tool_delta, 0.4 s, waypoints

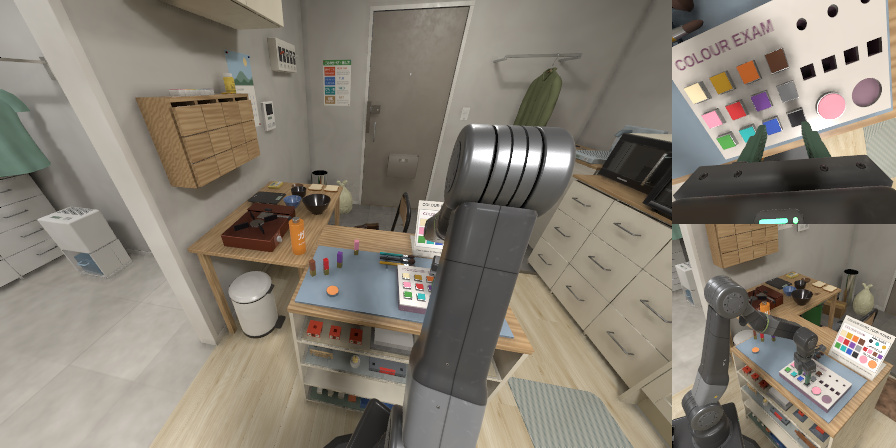R 339 557 488, 1 100 0, 90 0 -44, 49. Base. Camera 639, 0 52 85, 100 0 0

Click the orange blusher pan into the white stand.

R460357499500500500509 B500500500
